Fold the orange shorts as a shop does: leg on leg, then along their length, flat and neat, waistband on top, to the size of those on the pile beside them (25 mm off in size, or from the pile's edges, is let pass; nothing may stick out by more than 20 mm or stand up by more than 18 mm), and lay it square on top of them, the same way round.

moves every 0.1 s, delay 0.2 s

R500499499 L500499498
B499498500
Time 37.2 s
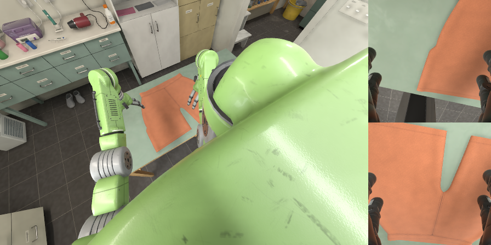C565 R522651360500600500431500428126t518426647i518574647m482574647r482426647e524616288 L425651334500600500569500572126t518574647i518426647m482426647r482574647e443604260 E454565

B498492500
B496484500
B493475500
B491467500
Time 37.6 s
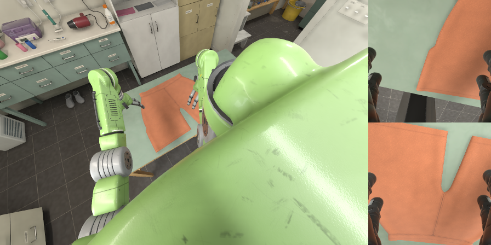C565 R523650361500600500431500428126t518426647i518574647m482574647r482426647e526616289 L425651334501600500569500572126t518574647i518426647m482426647r482574647e444604262 E454565

B489459500
B487453500
B486448500
R501500499 B485444500
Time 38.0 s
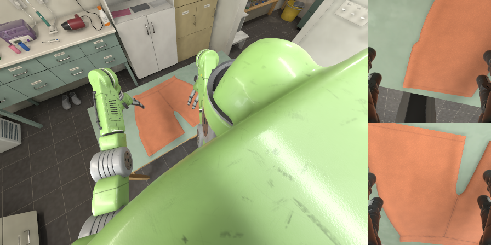C565 R523651360500600500431500428126t518426647i518574647m482574647r482426647e525616288 L425651334500600500569500572126t518574647i518426647m482426647r482574647e444604261 E454565

B484441499
B483439499
B483438500
B483438500
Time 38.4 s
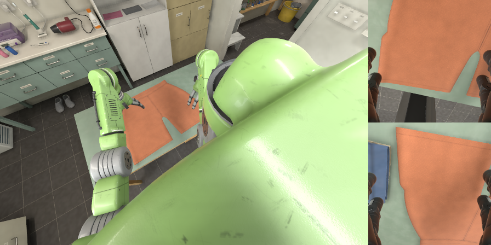C565 R523651360500600500431500428126t518426647i518574647m482574647r482426647e525616288 L425651334500600500569500572126t518574647i518426647m482426647r482574647e443604261 E454565

B484439500
B485442500
B486446500
L498500498 B486451500
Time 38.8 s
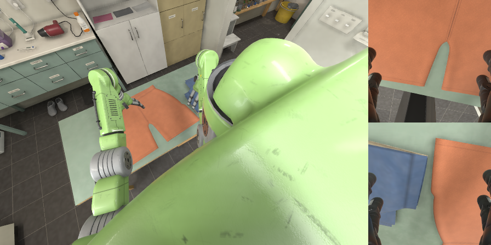C565 R522651360500600500431500428126t518426647i518574647m482574647r482426647e524616288 L424651334500600500569500572126t518574647i518426647m482426647r482574647e442604260 E454565

B488458500
B490465500
B492471499
B494479500
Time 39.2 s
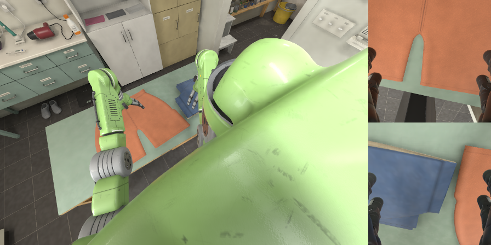C565 R522651360500600500431499428126t518426647i518574647m482574647r482426647e522616286 L424651333500600499569500572126t518574647i518426647m482426647r482574647e440604259 E454565

B497488500
hold
hold
hold
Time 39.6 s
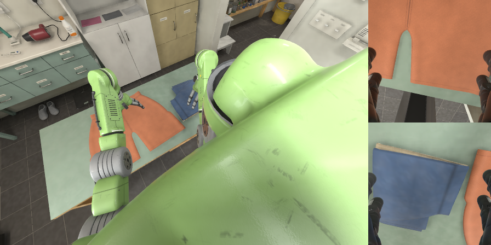C565 R521651360500600500431499428126t518426647i518574647m482574647r482426647e523616287 L424651333500600499569500572126t518574647i518426647m482426647r482574647e441604259 E454565

hold
hold
hold
hold
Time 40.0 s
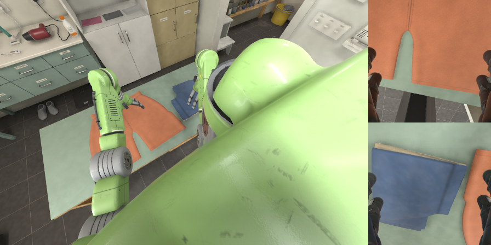C565 R523651360500600500431500428126t518426647i518574647m482574647r482426647e525616288 L425651334500600500569500572126t518574647i518426647m482426647r482574647e443604261 E454565

hold
hold
hold
hold
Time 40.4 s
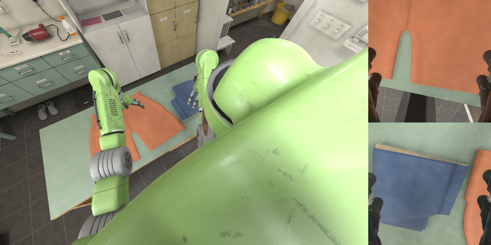C565 R522651360500600500431500428126t518426647i518574647m482574647r482426647e524616288 L424651334500600500569500572126t518574647i518426647m482426647r482574647e443604260 E454565

B501504497
B502511490
B503521480
B505531472
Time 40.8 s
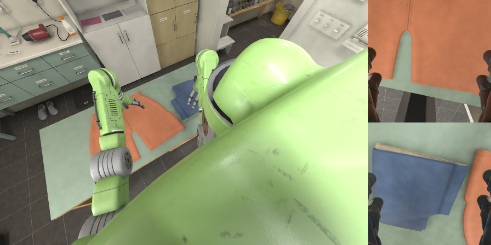C565 R522651360500600500431500428126t518426647i518574647m482574647r482426647e524616288 L424651334500600499569500572126t518574647i518426647m482426647r482574647e443604260 E454565

B507540464
B509548457
B511555449
B513561444
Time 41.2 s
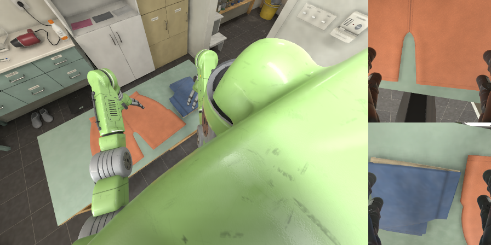C565 R521651359500600500431500428126t518426647i518574647m482574647r482426647e524616289 L424651333500600500569500572126t518574647i518426647m482426647r482574647e443604260 E454565

B514566440
B514569437
B515571435
B515572434
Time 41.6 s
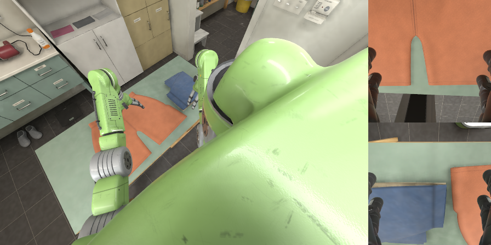C565 R522651360500600500431500428126t518426647i518574647m482574647r482426647e525616291 L424651334500600500569500572126t518574647i518426647m482426647r482574647e444604261 E454565

B515571435
B514569436
B514565440
B512560444
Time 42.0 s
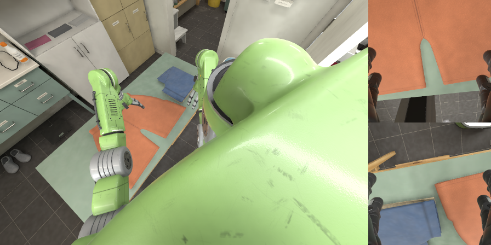C565 R522651361500600500431500428126t518426647i518574647m482574647r482426647e524616289 L424651334500600500569500572126t518574647i518426647m482426647r482574647e443604262 E454565

B511555450
B509548457
B507539464
B505530472
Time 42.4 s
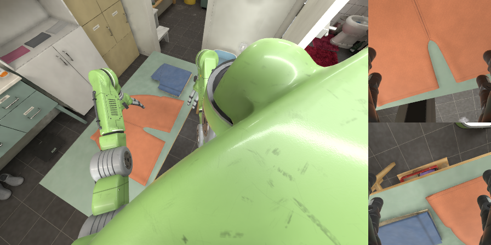C565 R523651360500600500431500428126t518426647i518574647m482574647r482426647e525616289 L425651334500600500569500572126t518574647i518426647m482426647r482574647e443604261 E454565

B503521481
B502511490
hold
hold
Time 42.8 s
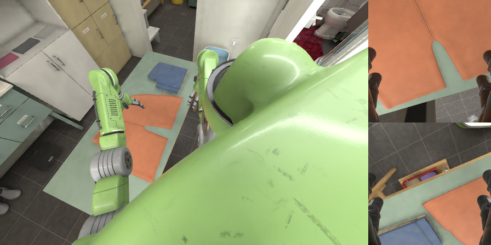C565 R523651360500600500431500428126t518426647i518574647m482574647r482426647e526616289 L425651334500600500569500572126t518574647i518426647m482426647r482574647e444604262 E454565

hold
hold
hold
hold
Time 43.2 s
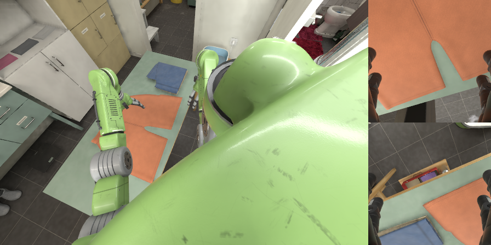C565 R522651360500600500431499428126t518426647i518574647m482574647r482426647e524616288 L424651334500600499569500572126t518574647i518426647m482426647r482574647e442604260 E454565

E510499
E536498
E570496
E599494
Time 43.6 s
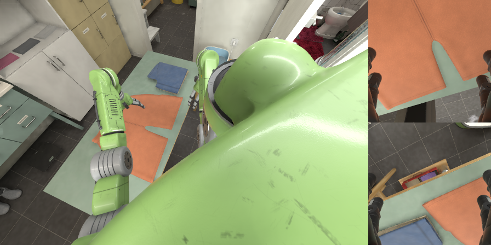C565 R527651359500600500428500430126t518426647i518574647m482574647r482426647e527616287 L428651337500600500572500570126t518574647i518426647m482426647r482574647e444604263 E456565

E612493
E604494
E576495
hold
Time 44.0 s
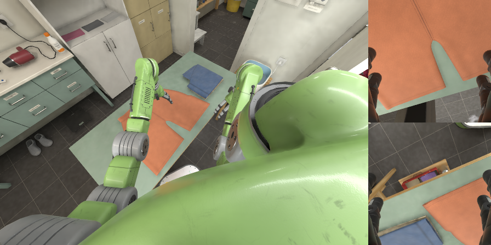C564 R575651337500600500406500466126t518426647i518574647m482574647r482426647e545616271 L476651356500600500594500535126t518574647i518426647m482426647r482574647e460604282 E480564

hold
hold
hold
hold
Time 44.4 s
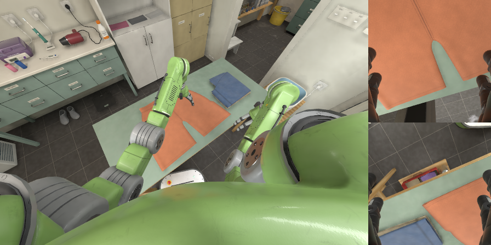C563 R589652324500600500402500480126t518426647i518574647m482574647r482426647e550616264 L494652358500600500598500521126t518574647i518426647m482426647r482574647e467604287 E488563

hold
L498499499500499500500t500499500i500501500m500501500r500499500
L494501499500496500500t500494500i500506500m500506500r500494500
L489503500500492500500t500488500i500512500m500512500r500488500
L486505500500489500500t500489500i500512500m500512500r500488500
L485505501500487500500t500491500i500511500m500511500r500489500
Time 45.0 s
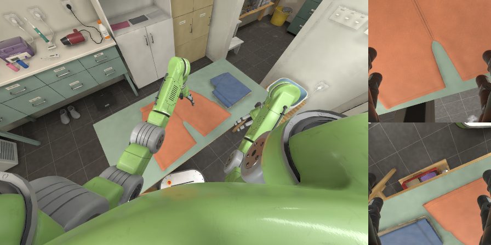C563 R590652324500600500402500480126t518426647i518574647m482574647r482426647e550616264 L493652358500600499597500522126t518572647i518428647m482428647r482572647e467604287 E488563

L484505501500487500500t500494500i500511500m500511500r500489500
L483505501500486500500t500495500i500511500m500511500r500489500
L482505501501486500500t500495500i500511500m500511500r500489500
L482506501501485500500t500493500i500511500m500511500r500489500
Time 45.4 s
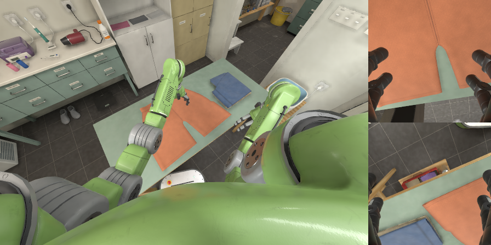C563 R590652324500600500402500480126t518426647i518574647m482574647r482426647e550616264 L488654359500600499592500539100t518559647i518443647m482443647r482557647e465607287 E488563

L481506501500484500500t500492500i500511500m500511500r500489500
L480506501500484500500t500491500i500512500m500512500r500488500
L480506501500484500500t500491500i500512500m500512500r500488500
L479507501500483500500t500491500i500505500m500505500r500495500
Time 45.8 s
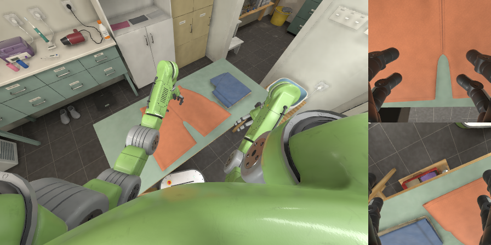C563 R590652324500600500402500480126t518426647i518574647m482574647r482426647e550616264 L480657360500600499580500560076t518550647i518458647m482458647r482542647e460610287 E488563

L479507502500482500500t500492500i500505500m500505500r500495500
L478507502500482500500t500490500
L478507502500482500500t500497500i500508499m500508499r500492499
L478507501500482500500t500488498i500521495m500521495r500479495
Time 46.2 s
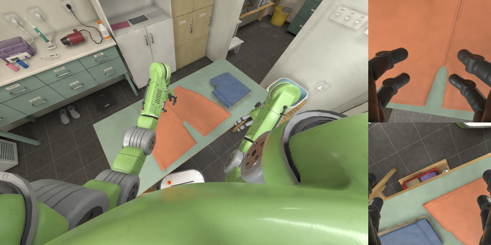C563 R590652324500600500402500480126t518426647i518574647m482574647r482426647e550616264 L472660361501600499565500576058t518540647i518465647m482465647r482535647e458612287 E488563

L478507501501481501500t500497500i500499500m500499500r500500499
L478507502501481501500t500498500i500494501m500494501r500506501
L476507504500481500500i500489502m500489502r500511502
L476507505500482500500
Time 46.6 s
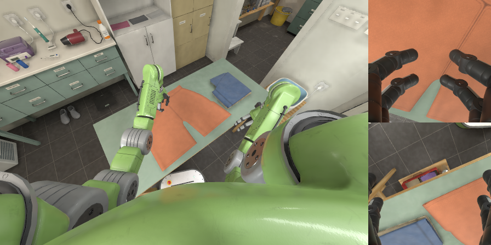C563 R590652324500600500402500480126t518426647i518574647m482574647r482426647e550616264 L463663362500600500540500592038t518530646i518476645m482476645r482524645e453615287 E488563

L475507506500481500500
L476507505500481500500
L477506505501482500500
L477507505501482501500
